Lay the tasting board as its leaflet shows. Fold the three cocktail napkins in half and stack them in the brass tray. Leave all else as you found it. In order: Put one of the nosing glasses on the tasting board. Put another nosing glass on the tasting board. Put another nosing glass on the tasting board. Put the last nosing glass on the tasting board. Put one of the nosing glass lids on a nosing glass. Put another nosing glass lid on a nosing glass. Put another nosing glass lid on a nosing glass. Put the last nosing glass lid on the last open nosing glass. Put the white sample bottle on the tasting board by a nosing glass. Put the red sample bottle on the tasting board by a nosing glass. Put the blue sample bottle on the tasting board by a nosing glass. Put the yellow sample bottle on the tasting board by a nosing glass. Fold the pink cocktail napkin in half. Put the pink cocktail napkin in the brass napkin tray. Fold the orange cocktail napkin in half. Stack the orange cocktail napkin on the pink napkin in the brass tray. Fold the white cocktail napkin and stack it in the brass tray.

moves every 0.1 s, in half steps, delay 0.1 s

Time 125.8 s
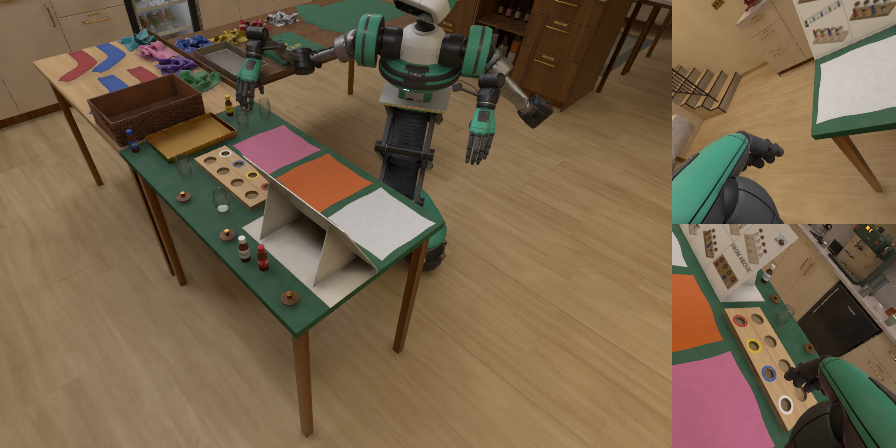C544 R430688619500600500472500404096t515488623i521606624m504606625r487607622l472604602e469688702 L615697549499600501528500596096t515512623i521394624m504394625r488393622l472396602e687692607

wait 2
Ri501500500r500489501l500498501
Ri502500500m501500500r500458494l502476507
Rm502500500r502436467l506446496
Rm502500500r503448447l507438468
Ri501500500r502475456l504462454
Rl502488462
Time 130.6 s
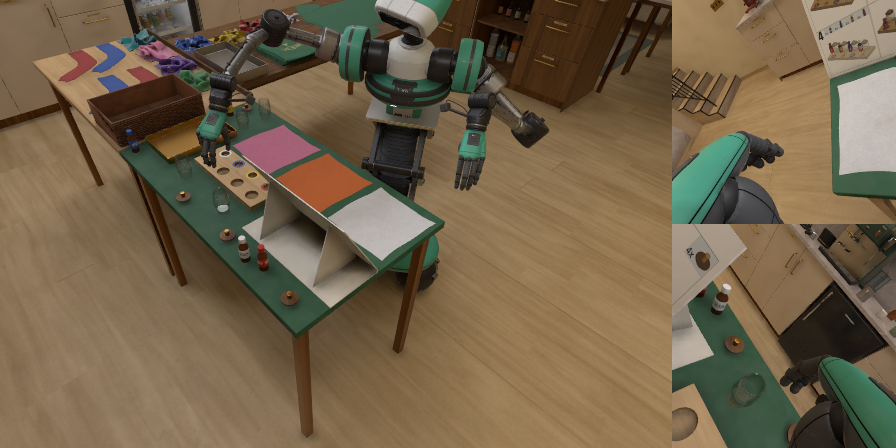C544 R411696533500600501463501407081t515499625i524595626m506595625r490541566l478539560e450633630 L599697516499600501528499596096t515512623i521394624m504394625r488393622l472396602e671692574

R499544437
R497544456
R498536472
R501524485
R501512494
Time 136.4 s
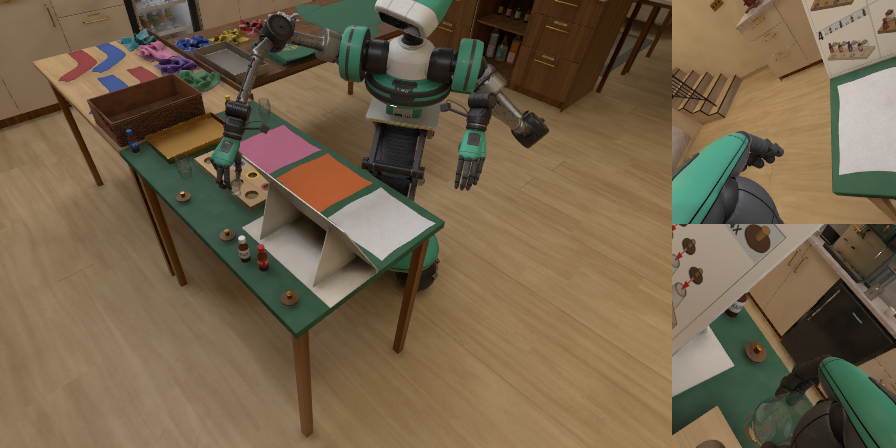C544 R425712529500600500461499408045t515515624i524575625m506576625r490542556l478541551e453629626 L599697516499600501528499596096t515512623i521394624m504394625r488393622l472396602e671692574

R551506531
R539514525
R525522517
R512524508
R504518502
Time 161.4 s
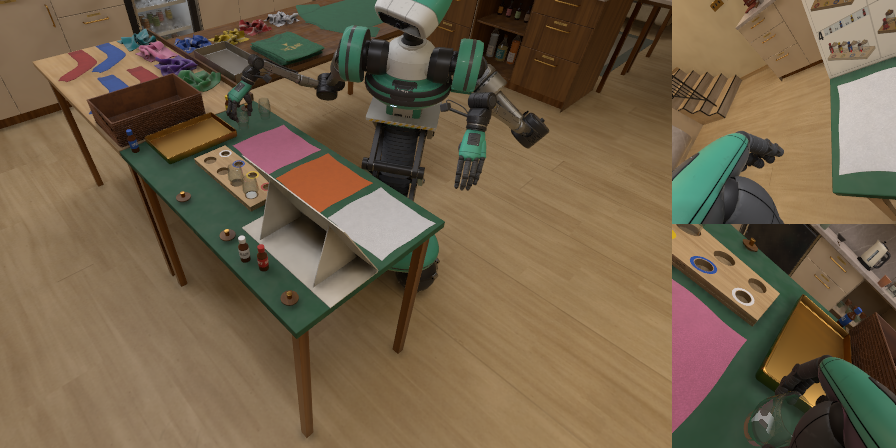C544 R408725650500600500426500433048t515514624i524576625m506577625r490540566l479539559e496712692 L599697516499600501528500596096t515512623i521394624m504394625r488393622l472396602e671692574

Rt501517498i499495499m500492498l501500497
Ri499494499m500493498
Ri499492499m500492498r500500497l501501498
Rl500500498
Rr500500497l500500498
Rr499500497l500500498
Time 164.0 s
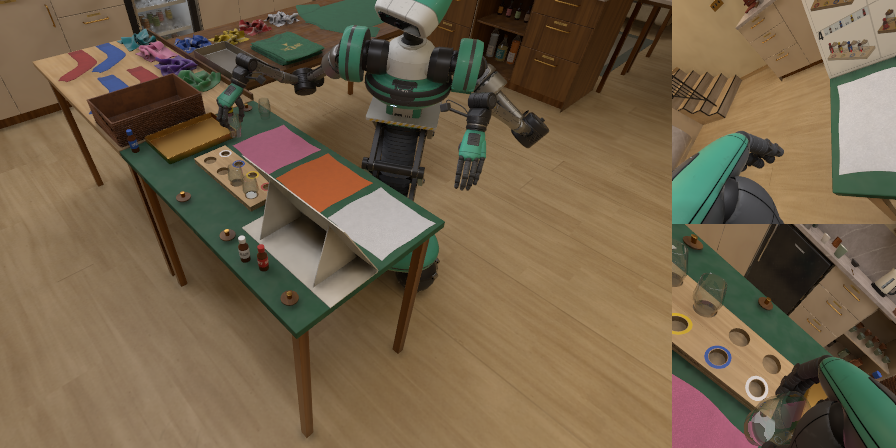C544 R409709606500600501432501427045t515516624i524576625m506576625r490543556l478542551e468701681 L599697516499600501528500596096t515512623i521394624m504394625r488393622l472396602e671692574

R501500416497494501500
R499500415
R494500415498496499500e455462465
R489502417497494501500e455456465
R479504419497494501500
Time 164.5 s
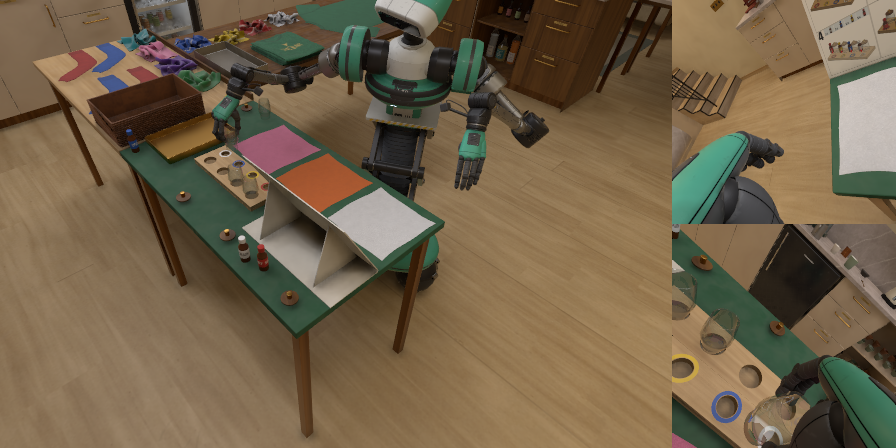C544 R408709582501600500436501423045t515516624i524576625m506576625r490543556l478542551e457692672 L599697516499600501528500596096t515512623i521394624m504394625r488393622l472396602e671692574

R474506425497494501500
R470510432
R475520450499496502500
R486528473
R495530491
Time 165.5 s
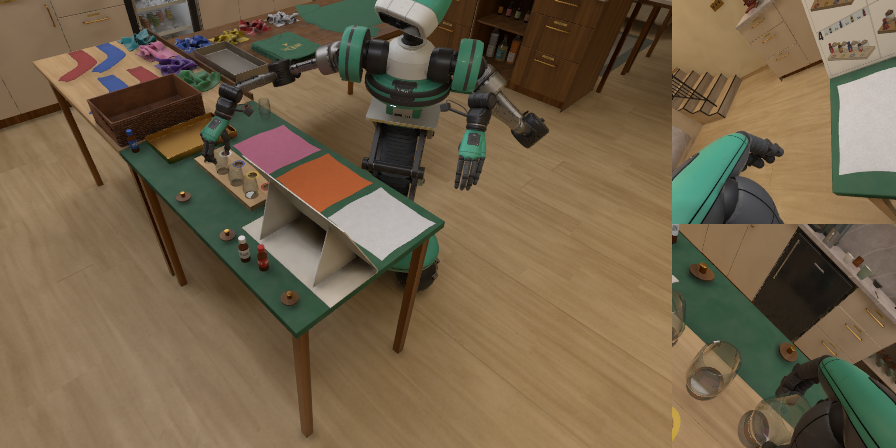C544 R402717567500600500439500421045t515516624i524576625m506576625r490543556l478542551e450684664 L599697516499600501528500596096t515512623i521394624m504394625r488393622l472396602e671692574

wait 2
R503500499
R504502497
R504504497
R503506499
R502506501
R502508501
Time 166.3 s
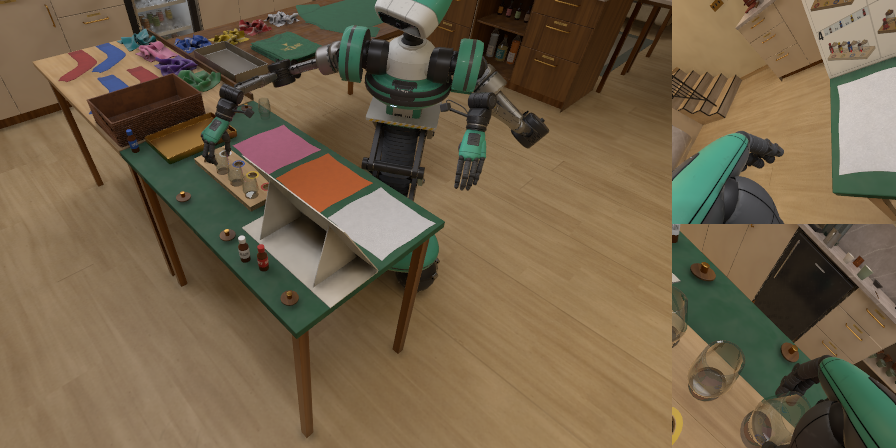C544 R403719567500600500439500421045t515516624i524576625m506576625r490543556l478542551e450685664 L599697516499600501528499596096t515512623i521394624m504394625r488393622l472396602e671692574

R500508500
R500508500
R500508500
R500508500
R502508501
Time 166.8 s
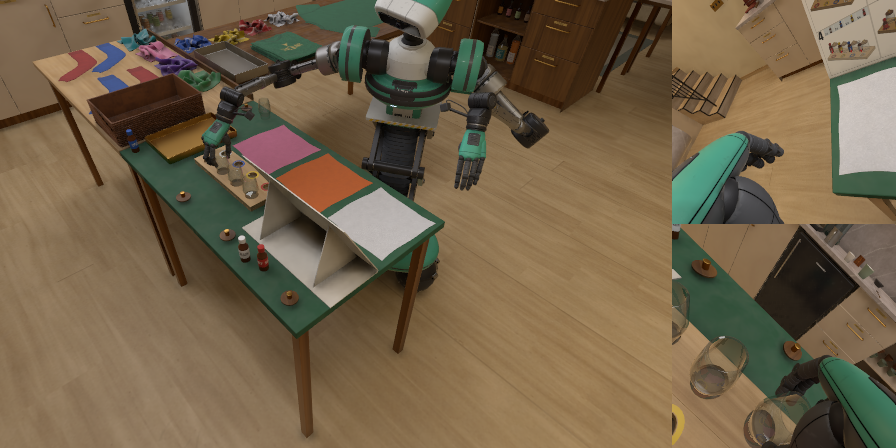C544 R403721567500600500439500421045t515516624i524576625m506576625r490543556l478542551e451686664 L599697516499600501528500596096t515512623i521394624m504394625r488393622l472396602e671692574

R500508500
R500508500
R499506502
hold
hold
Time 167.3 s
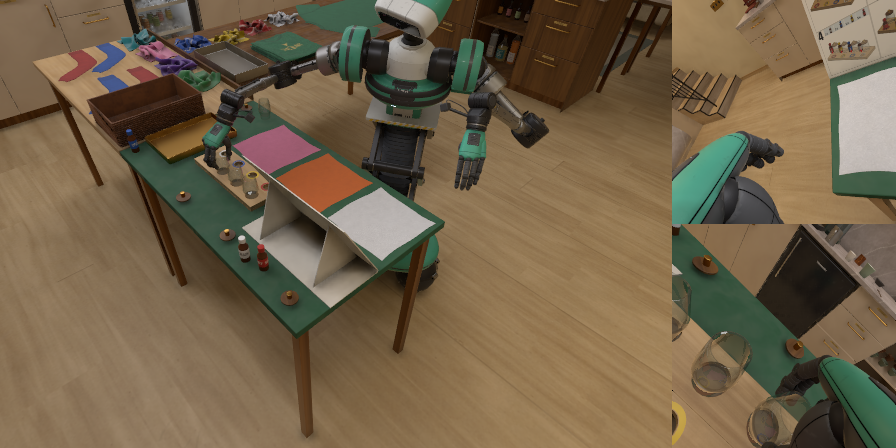C544 R403723567500600500439500421045t515516624i524576625m506576625r490543556l478542551e451686664 L599697516499600501528500596096t515512623i521394624m504394625r488393622l472396602e671692574

R500504500t500511499i500495500m500494499
Rt500504500i500498500m500498500
Rt500499500i500501500m500501500
Rt500499500m500501500
Rt500498500i500502500m500502500
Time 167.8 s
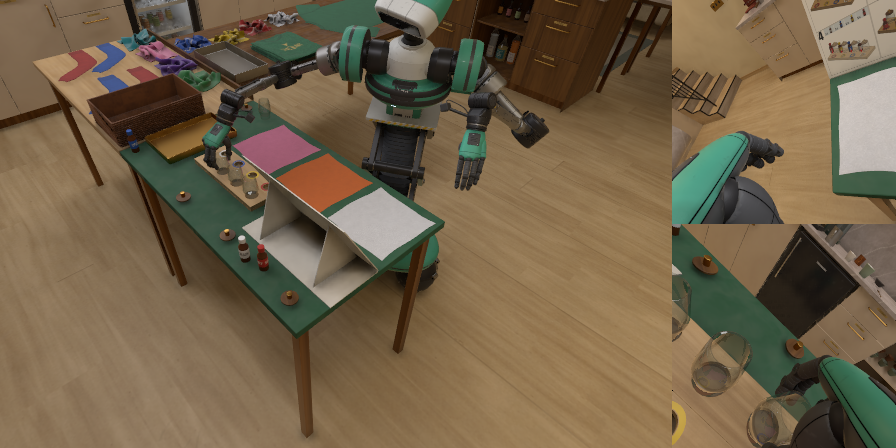C544 R403723567500600500439500421048t515514625i524578625m506578625r490543556l478542551e451686664 L599697516499600501528500596096t515512623i521394624m504394625r488393622l472396602e671692574

Rt500498500i500502500m500502500
Rt500494500i500506500m500506500r500499501l500499501
Rt500490500i500511500m500511500r500500503
Rt500490500i500511500m500511500r500498506l500499504
Rr500499504l501499504
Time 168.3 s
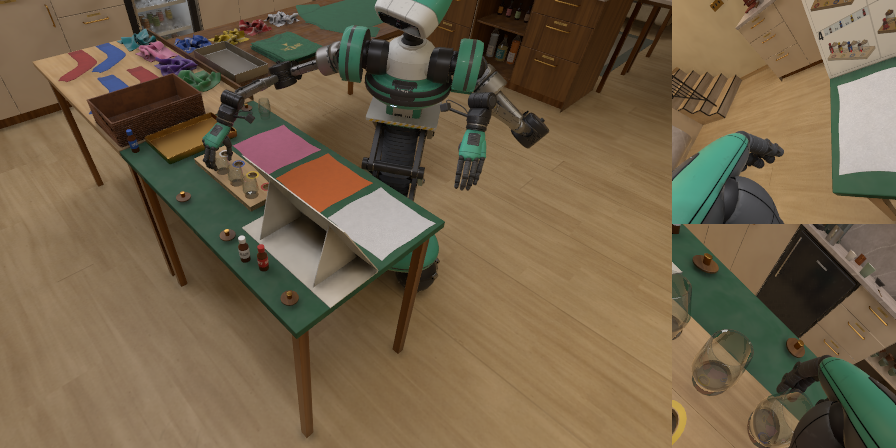C544 R403723567500600500439500421065t514507625i524587626m506587626r490543558l478541552e451686664 L599697516499600501528500596096t515512623i521394624m504394625r488393622l472396602e671692574

Rr500498506l501499506
Rr500499505
Rr500499503l500500503
Rr500500502l500500502
hold
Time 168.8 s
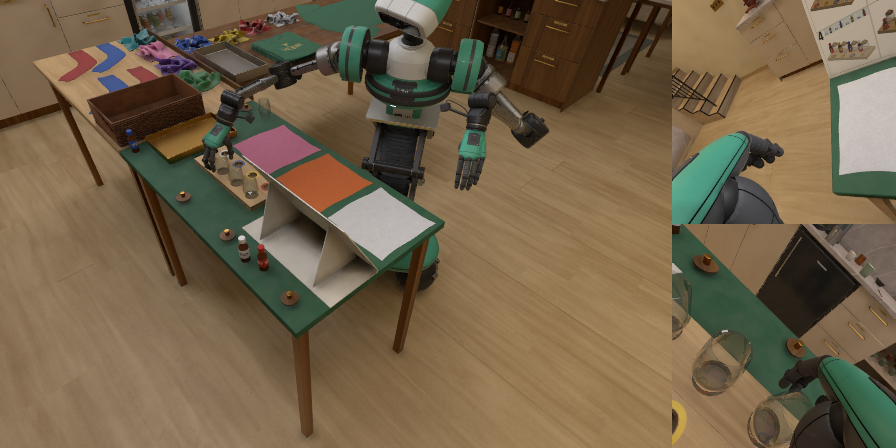C544 R403723567500600500439500421074t514502624i524591625m506591625r490540566l478539559e451686664 L599697516499600501528500596096t515512623i521394624m504394625r488393622l472396602e671692574

hold
R500492500t501498500i500503500m500503500
R500484500
R500470500m500502500
R500458500t500499500
R500440500
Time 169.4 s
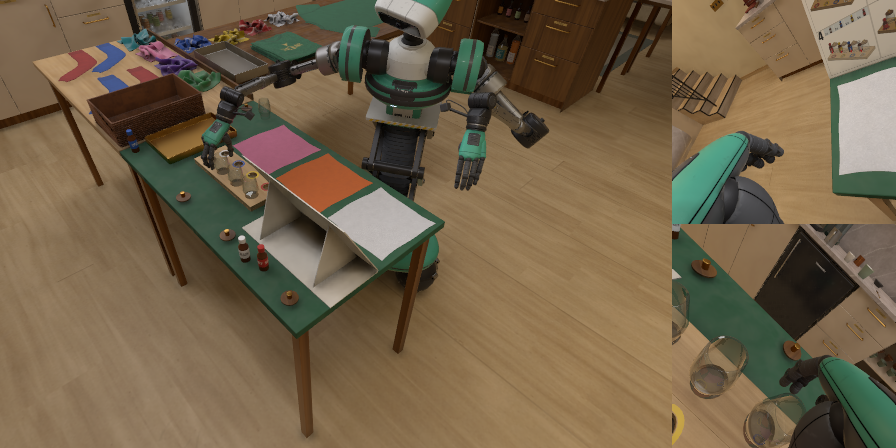C544 R403718567500600500439500421079t515500624i524594626m506594625r490540566l478539559e450685664 L599697516499600501528499596096t515512623i521394624m504394625r488393622l472396602e671692574

R501428503
R507428521501502498500
R513440546501506498500
R521466572501508498500
R522488588500510500500
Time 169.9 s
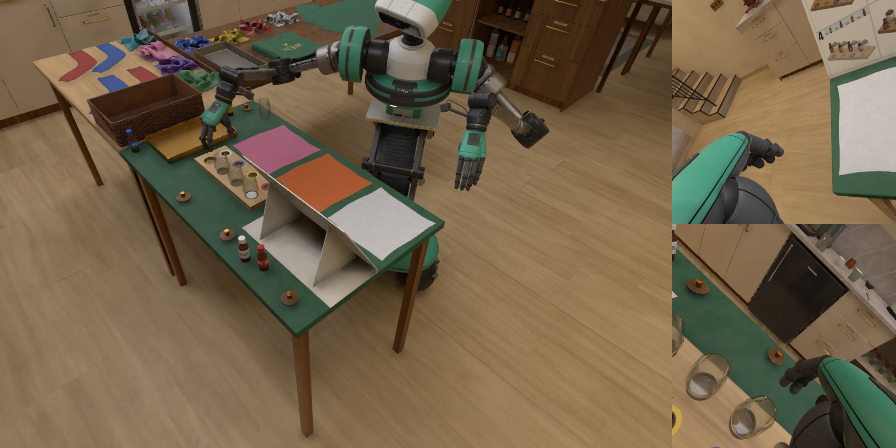C544 R405703575500600499436500423079t515500624i524594626m506594625r490540566l478539559e452686667 L599697516499600501528499596096t515512623i521394624m504394625r488393622l472396602e671692574

R523500595501510498500
R523502595503510499500
R526502594503510499500
R526502594503510499500e552538545
R525502596503510499500
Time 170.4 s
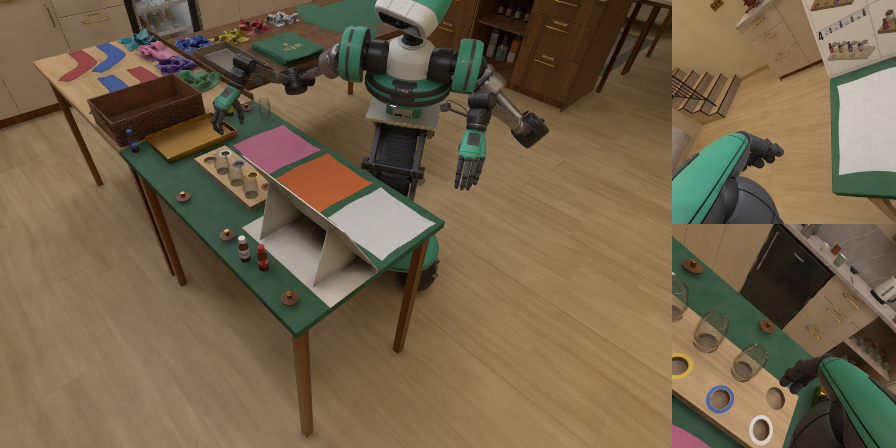C544 R411703601500600499429499430079t515500624i524594626m506594625r490540566l478539559e465700678 L599697516499600501528499596096t515512623i521394624m504394625r488393622l472396602e671692574

R525502596503508499500
R526502594503510499500
R526500594503510499500
R526500594501510498500
R526500594501508498500
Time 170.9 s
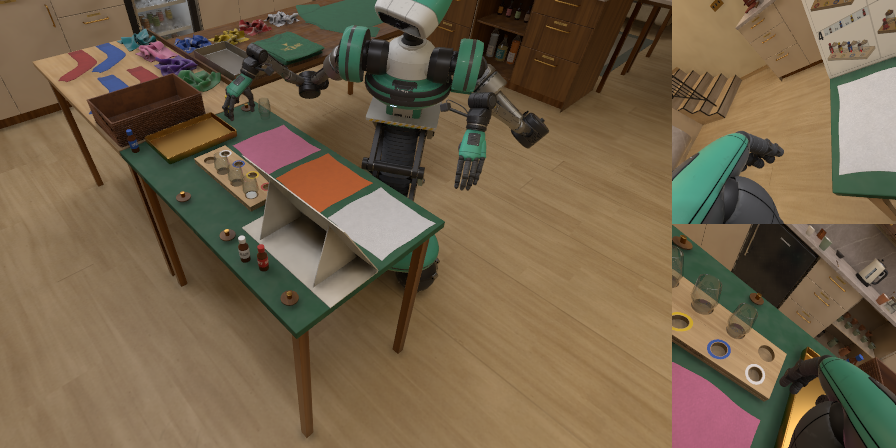C544 R417703625500600499423499436079t515500624i524594626m506594625r490540566l478539559e479708686 L599697516499600501528499596096t515512623i521394624m504394625r488393622l472396602e671692574

R526502594501510498500
R524502594503510499500
R526502594503510499500
R526500594501510498500e558504528
R526500594501510498500e563488544
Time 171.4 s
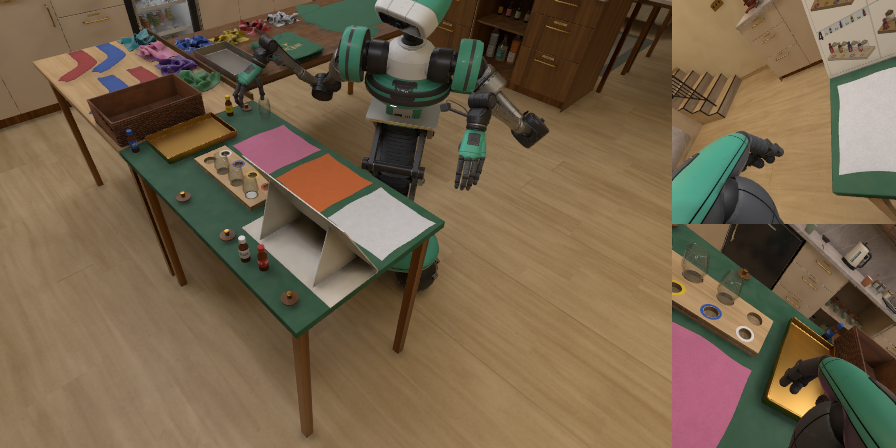C544 R423703646500600499419500442079t515500624i524594626m506594625r490540566l478539559e494712692 L599697516499600501528499596096t515512623i521394624m504394625r488393622l472396602e671692574

R524502594501508498500e562484541
R522508588502508501500
R520516578500508500500
R515522561
R510524545
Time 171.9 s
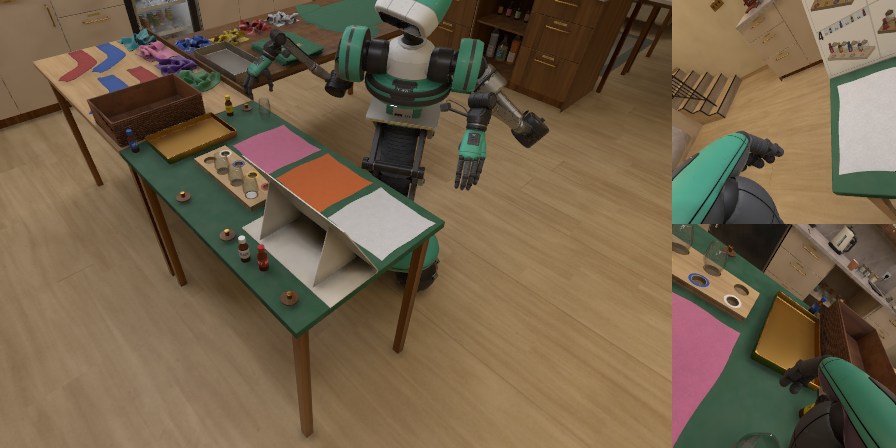C544 R428706668500600499415500447079t515500624i524594626m506594625r490540566l478539559e509711697 L599697516499600501528499596096t515512623i521394624m504394625r488393622l472396602e671692574

R507520528
R504514515
R501508507
hold
R500500500
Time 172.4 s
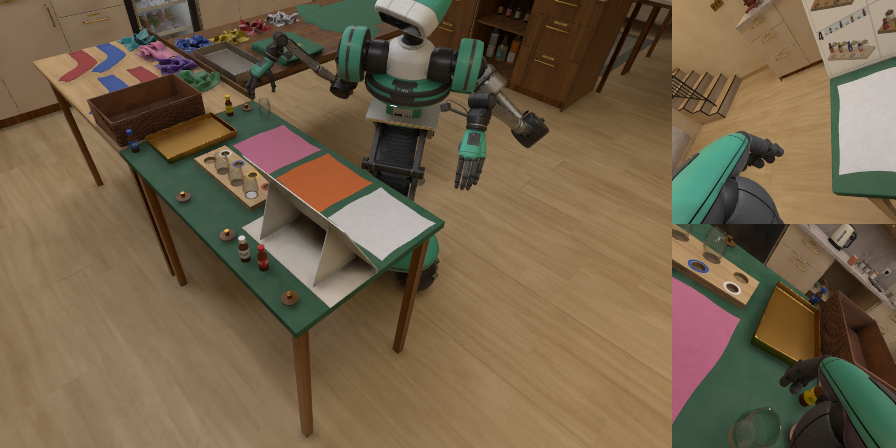C544 R429709671500600499415500447079t515500624i524594626m506594625r490540566l478539559e512712697 L599697516499600501528500596096t515512623i521394624m504394625r488393622l472396602e671692574

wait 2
R500504500
R499510502502500501500
R497524501
R497534501
R499544502
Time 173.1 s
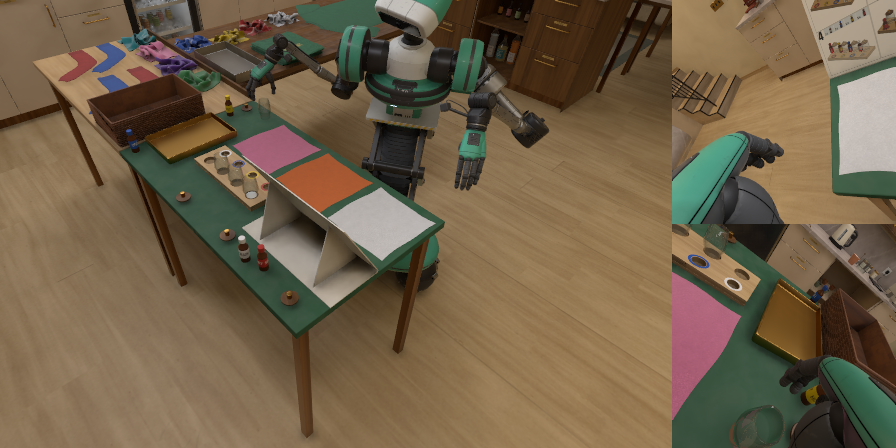C544 R428714671500600500415500447079t515500624i524594626m506594625r490540566l478539559e515713696 L599697516499600501528500596096t515512623i521394624m504394625r488393622l472396602e671692574

R501548503
R501548503
R500540500
R500528500
R500518500
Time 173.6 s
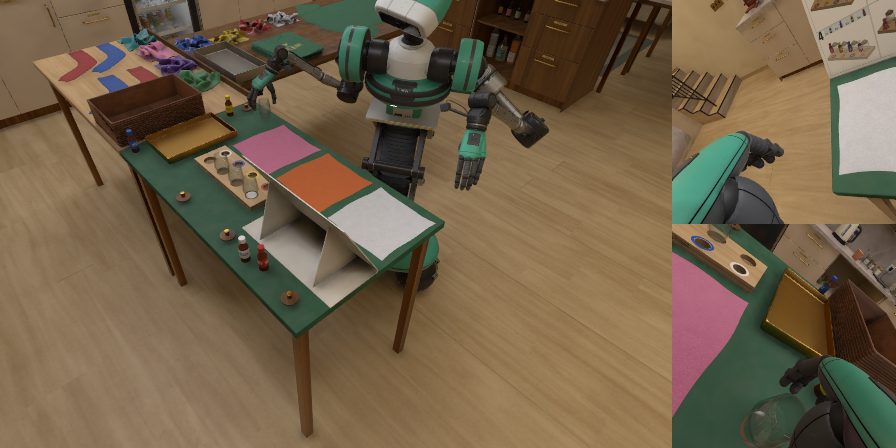C544 R428724671500600500415500447079t515500624i524594626m506594625r490540566l478539559e520716693 L599697516499600501528500596096t515512623i521394624m504394625r488393622l472396602e671692574

hold
hold
R502500501
hold
Rt500502500i500498500m500497500
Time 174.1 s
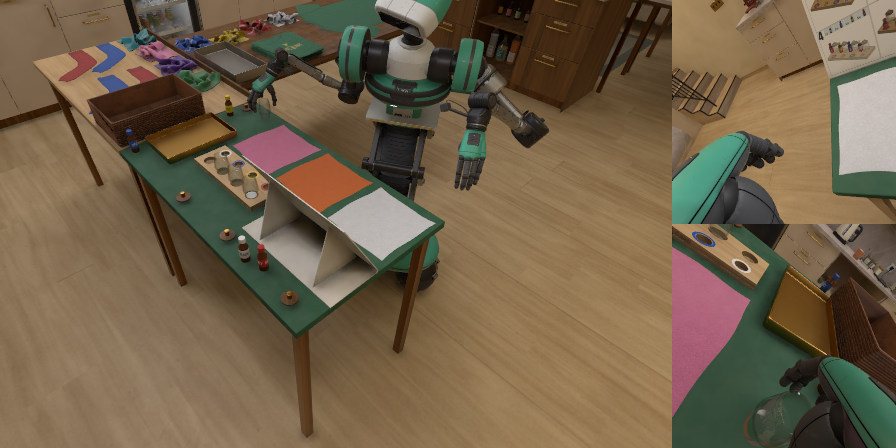C544 R428725671500600500415500447079t515500624i524594626m506594625r490540566l478539559e521716692 L599697516499600501528500596096t515512623i521394624m504394625r488393622l472396602e671692574

Rt500505500i500496500m500495500
Ri500495500m500495500
Rt500504500i500495500m500495500
Rt500504500i500495500m500495500
Rt500504500i500495500m500495500
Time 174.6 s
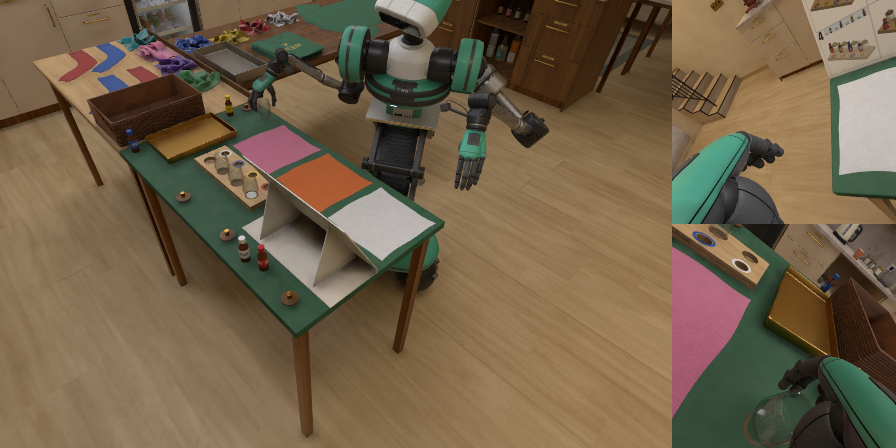C544 R428725671500600500415500447067t515505624i524587625m506587625r490540566l478539559e521716692 L599697516499600501528500596096t515512623i521394624m504394625r488393622l472396602e671692574

Rt500504500i500495500m500495500
Rt500504500i500495500m500495500
Rt500504500i500495500m500495500
Rt500504500i500495500m500495500
Rt500504500i500495500m500495500
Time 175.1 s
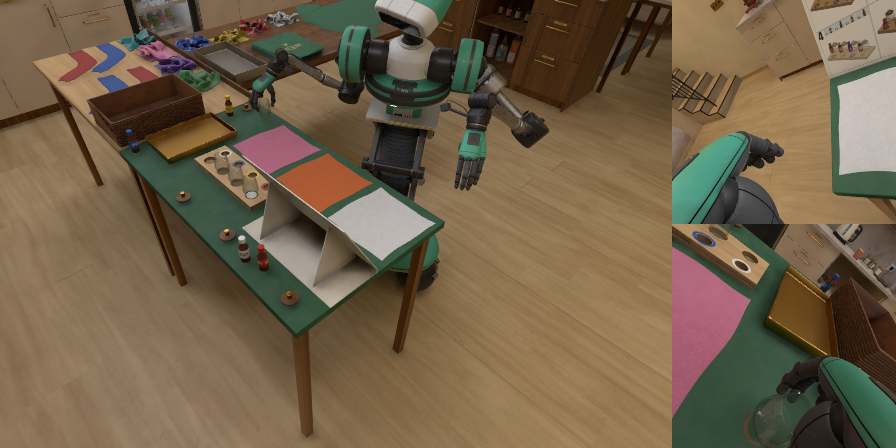C544 R428725671500600500415500447053t515511624i524580625m506579625r490540566l478539559e521716692 L599697516499600501528500596096t515512623i521394624m504394625r488393622l472396602e671692574

Rt500504500i500495500m500495500
Rt500504500i500495500m500500499
Rt499500500i500499500m500499500
Rt500506499i499498499m500497499r500500499
Rt501511499i499495499m500494499r500500497l501500498
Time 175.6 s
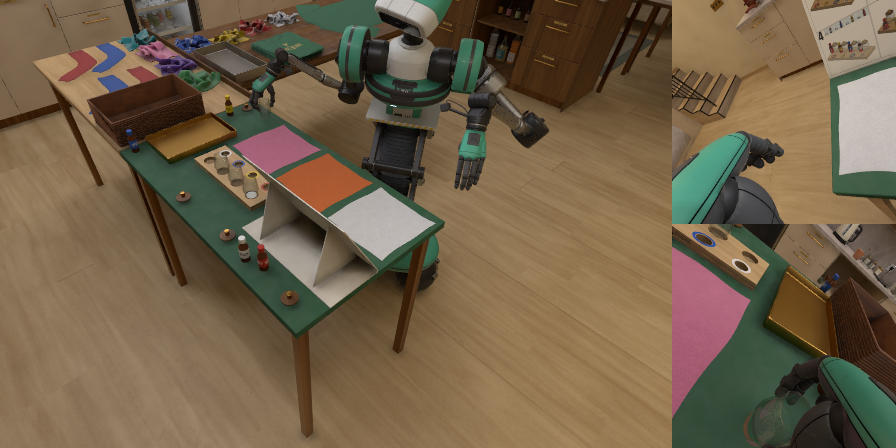C544 R428725671500600500415500447048t515513624i524577625m506577625r490540566l478539559e521716692 L599697516499600501528500596096t515512623i521394624m504394625r488393622l472396602e671692574

Rt501515498i499493499m500492498
Rr500500497l501500497
Rt501515498i499491499m500492498r500500497
Rl500500498
Rr500500497l500500498
R500498500l500500498
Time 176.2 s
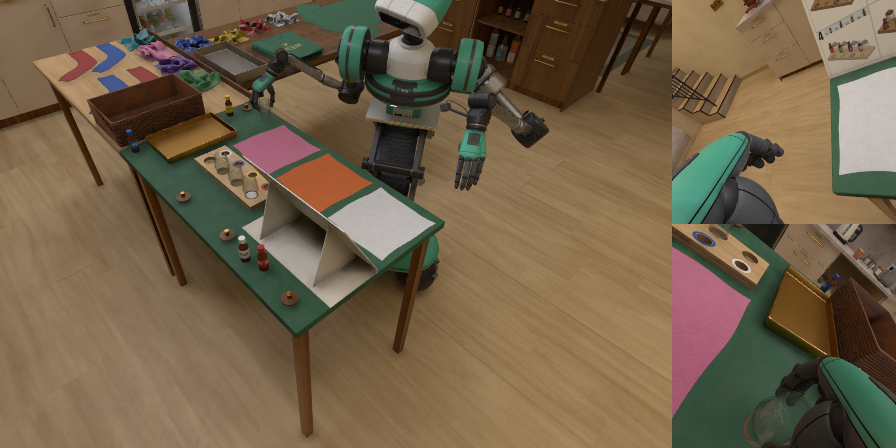C544 R428725671500600500415500447046t515515624i524576625m506576625r490540561l479539555e521716692 L599697516499600501528500596096t515512623i521394624m504394625r488393622l472396602e671692574

R500494500
R500486500r500501497l500501498
R498472499
R498458499
R498444495501498498500r500501499l500501498
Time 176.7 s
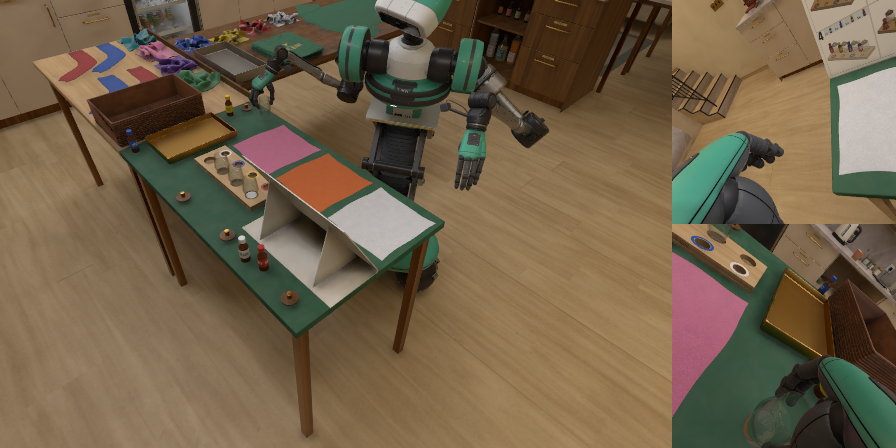C544 R428720671500600500415500447046t515515624i524575625m506576625r490541557l479540552e518715694 L599697516499600501528500596096t515512623i521394624m504394625r488393622l472396602e671692574

R494436488
R484446464500496500500
R474464443500494500500r499501499
R467482426500492500500
R465494421500494500500
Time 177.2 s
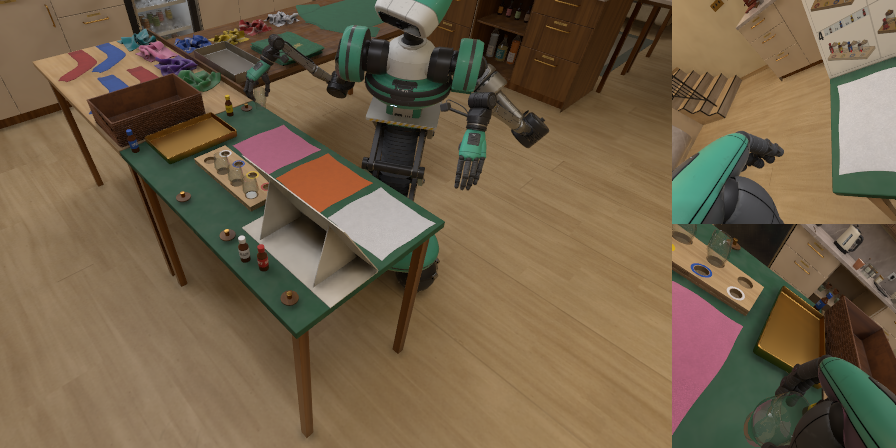C544 R423709659500600501418501443046t515515624i524575625m506575625r490542556l478541551e505711697 L599697516499600501528500596096t515512623i521394624m504394625r488393622l472396602e671692574

R464500418498494499500
R466500419500492500500
R465500421499492502500
R465500421499492502500
R465500421499494502500
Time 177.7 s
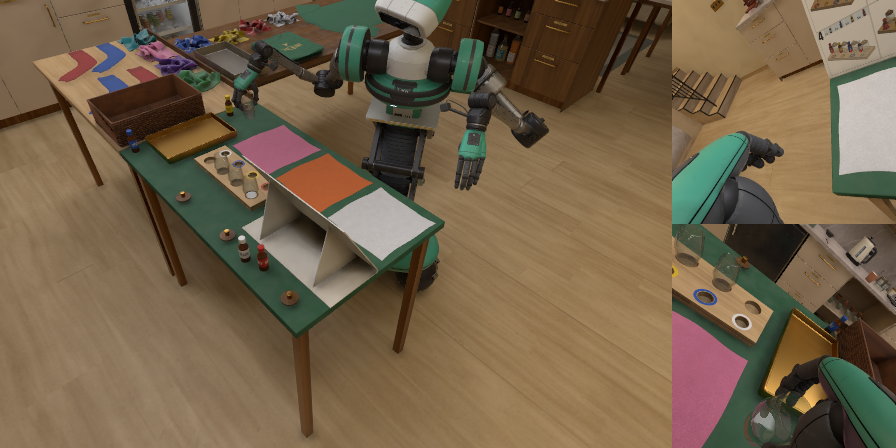C544 R414710639501600501422501438046t515515624i524575625m506575625r490542556l478541551e490709693 L599697516499600501528500596096t515512623i521394624m504394625r488393622l472396602e671692574

R466500419500494500500
R466498419499492502500
R465498421499492502500
R465498421497494501500
R465500421498494499500
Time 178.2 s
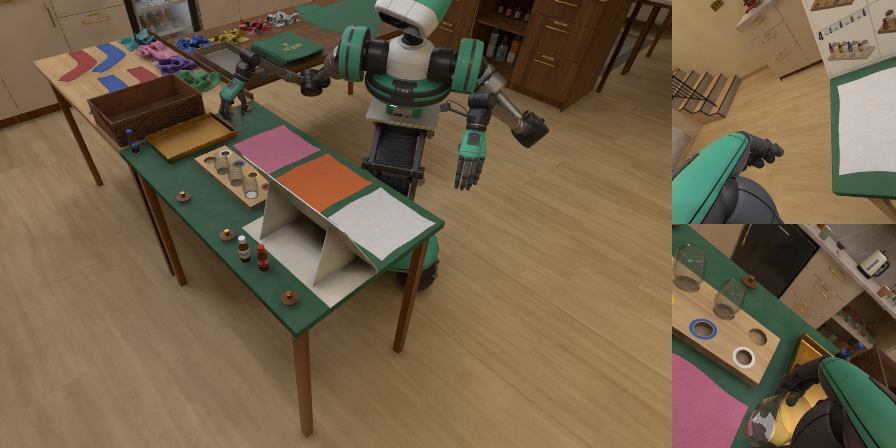C544 R406710620501600501425501434046t515515624i524575625m506575625r490542556l478541551e475705686 L599697516499600501528500596096t515512623i521394624m504394625r488393622l472396602e671692574

R467500422500492500500
R465500421499492502500
R465500421497492501500
R462500422497494501500
R459502423499494502500
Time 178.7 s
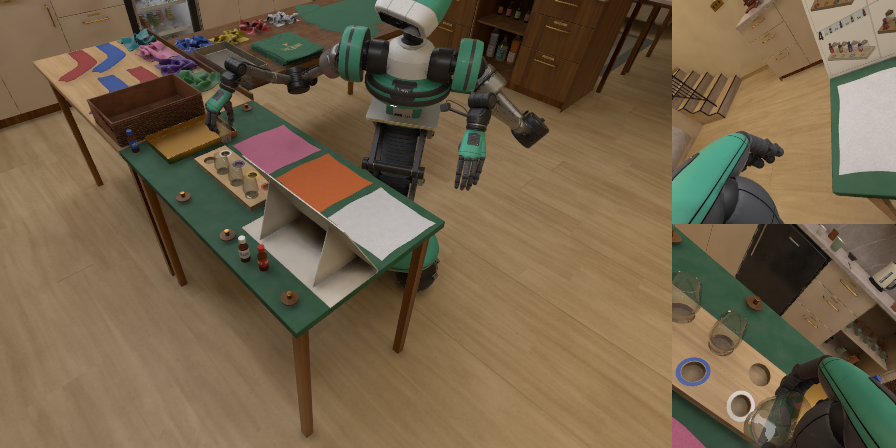C544 R397710600501600501430502429046t515515624i524575625m506575625r490542556l478541551e462697676 L599697516499600501528500596096t515512623i521394624m504394625r488393622l472396602e671692574

R457504424499494502500
R458508431
R463512442497496501500
R476522462
R487530481
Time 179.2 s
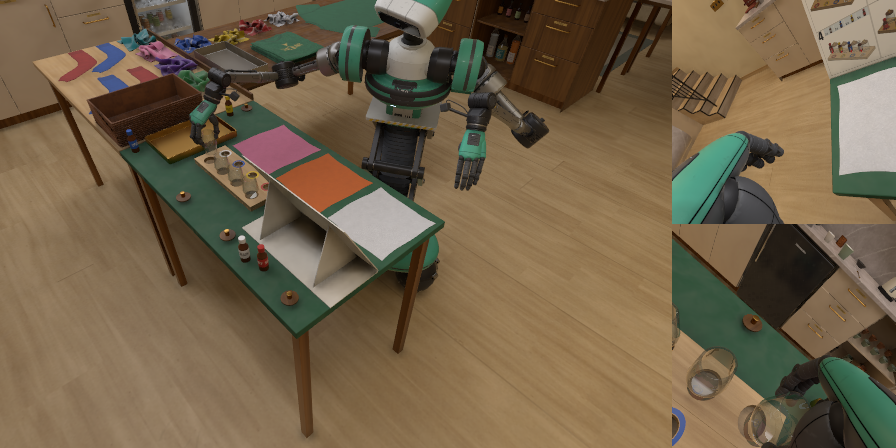C544 R388713584501600502432502426046t515515624i524575625m506575625r490542556l478541551e452688667 L599697516499600501528500596096t515512623i521394624m504394625r488393622l472396602e671692574

R496528494
R501520498
hold
R500502500499500502500
hold
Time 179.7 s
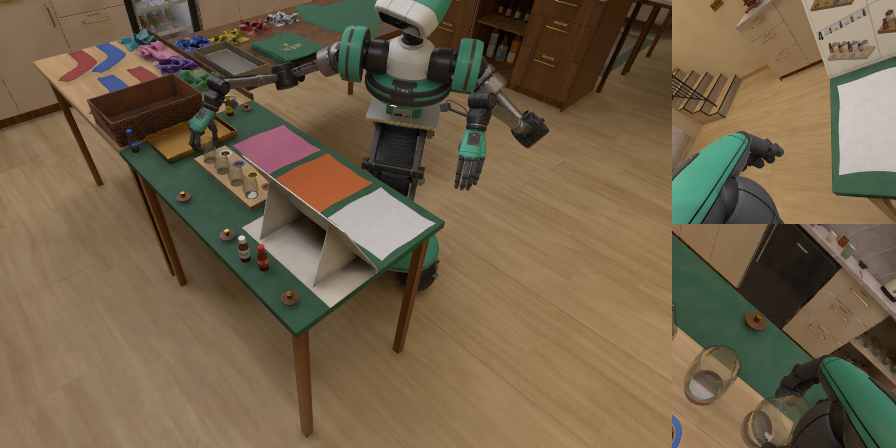C544 R387718583500600501432501426046t515515624i524575625m506575625r490542556l478541551e453689666 L599697516499600501528500596096t515512623i521394624m504394625r488393622l472396602e671692574

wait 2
R500500500
R500502500
R500504500
R500504500
R499506502
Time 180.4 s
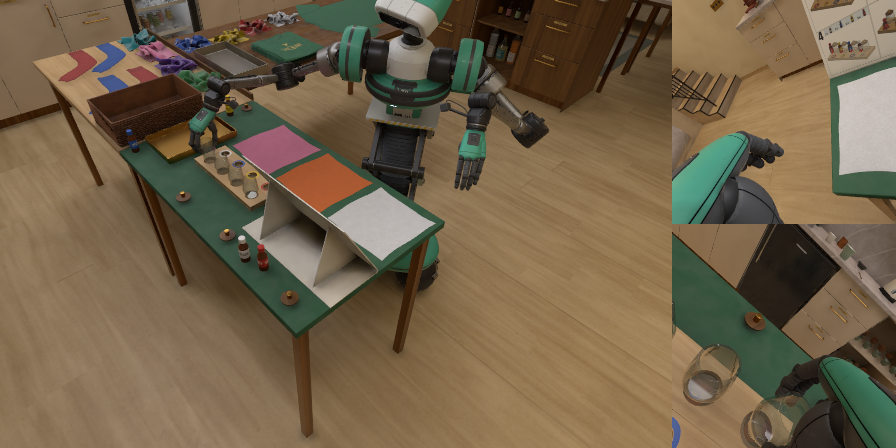C544 R387719583500600501432500426046t515515624i524575625m506575625r490542556l478541551e453689666 L599697516499600501528499596096t515512623i521394624m504394625r488393622l472396602e671692574

R501506503
R502508501
R500506500e498496504
R500506500
R500506500
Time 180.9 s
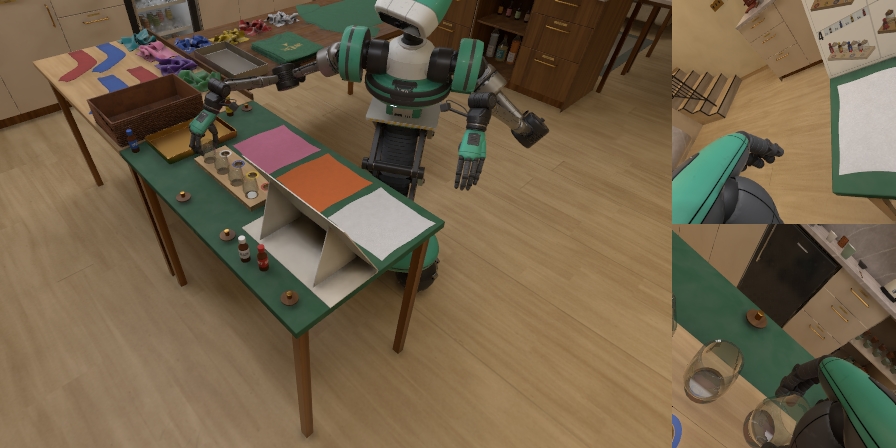C544 R387720583500600501432501426046t515515624i524575625m506575625r490542556l478541551e453689667 L599697516499600501528499596096t515512623i521394624m504394625r488393622l472396602e671692574

R502508501
R502508501
R500508500
R500506500
R500504500
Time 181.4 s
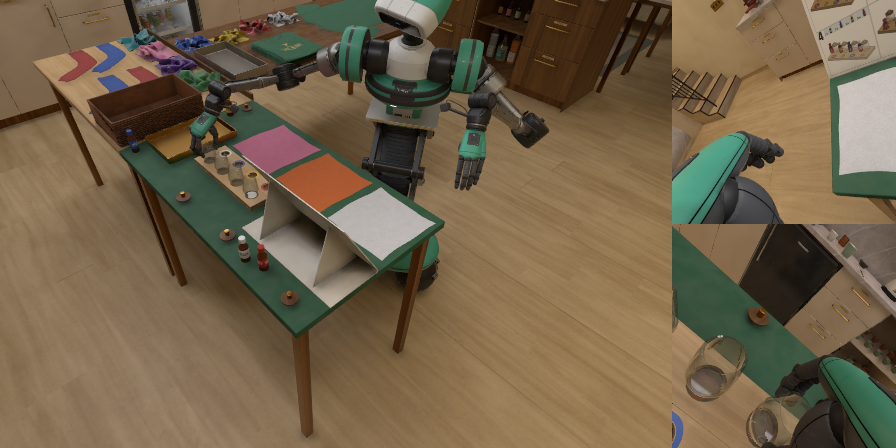C544 R387723583500600501432501426046t515515624i524575625m506575625r490542556l478541551e454690667 L599697516499600501528500596096t515512623i521394624m504394625r488393622l472396602e671692574

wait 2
Rt501508499i500496499m500496499
Rt501500500i500499500m500499500
Rt500499500i500501500m500501500
Rt500499500i500502500m500502500
Rt500498500i500502500m500502500
Rt500497500i500503500m500503500
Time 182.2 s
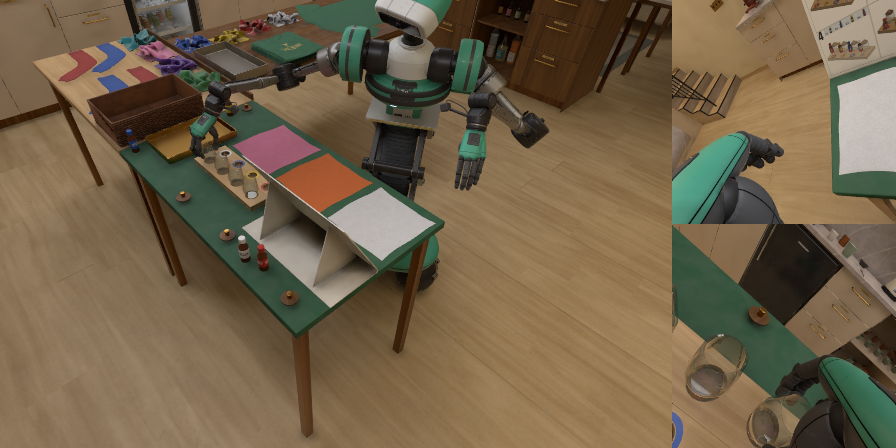C544 R387723583500600501432501426050t515513624i524578625m506578625r490542556l478541551e454690667 L599697516499600501528499596096t515512623i521394624m504394625r488393622l472396602e671692574

Rt500492500i500509500m500509500r500500503l500500502
Rt500489500i500513500m500513500r500499504l500499503
Rt500492500r501497504l501498506
Rr500499505l500499504
Rl500500503
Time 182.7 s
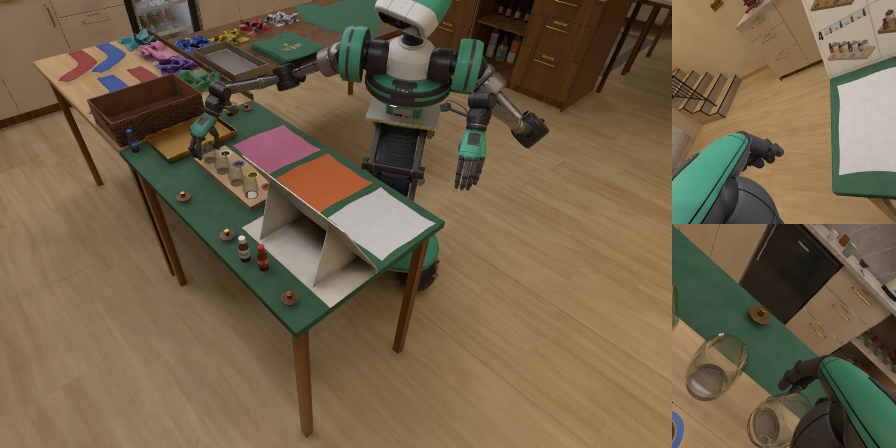C544 R387723583500600501432501426073t515502624i524591625m506591625r490540560l478540555e454690667 L599697516499600501528500596096t515512623i521394624m504394625r488393622l472396602e671692574

Rr500500504l500500502
Rr500500502
Rr500500502l501500502
Rr500500502
Rl501500501
Rl500499501
R499496502
R500490500
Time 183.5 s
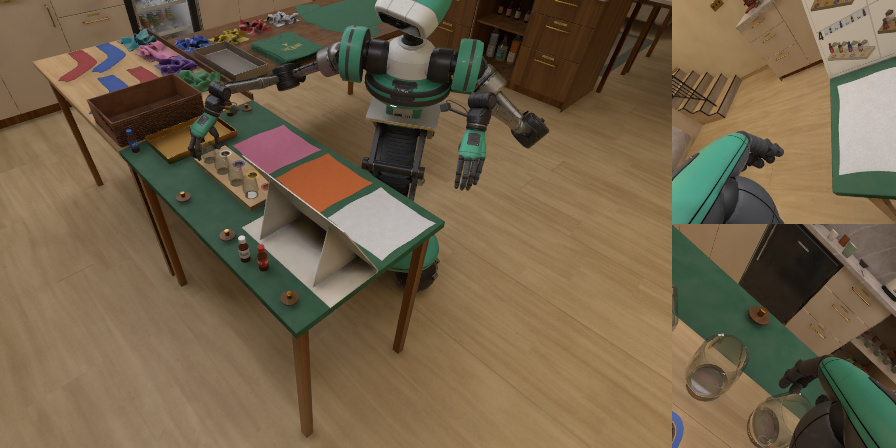C544 R387723583500600501432500426074t515502624i524591625m506591625r490540566l479539560e454690667 L599697516499600501528500596096t515512623i521394624m504394625r488393622l472396602e671692574

R500478500
R500462500
R502444501
R502426501
R506426516498506499500
